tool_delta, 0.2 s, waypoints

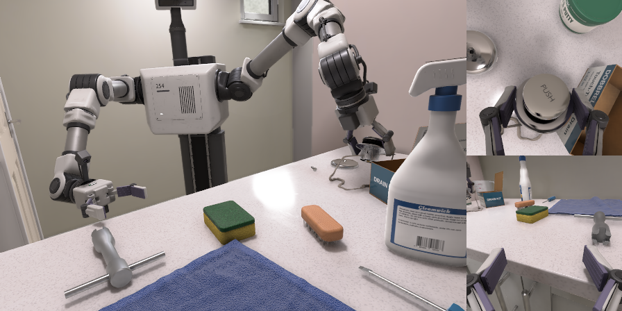R -243 237 549, 86 -1 -52, -52 0 -86, 96. L 323 186 654, 44 89 13, 59 -18 -79, 71. Camera 262, -2 26 97, 100 6 0

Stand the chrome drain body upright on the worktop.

R500500500 L510503510488521524488
